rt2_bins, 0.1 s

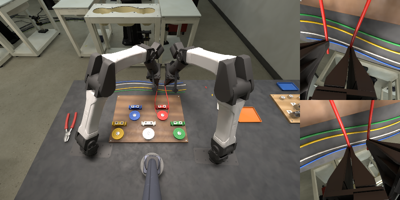R 441 -63 80, 25 40 -88, -20 91 36, 3. L 443 -12 74, 27 -29 -92, 9 96 -27, 3. Camera -87 4 636, 59 3 -81, 6 -100 0

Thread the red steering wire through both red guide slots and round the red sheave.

0 128 126 128 129 129 124 255 127 131 126 126 127 132 255
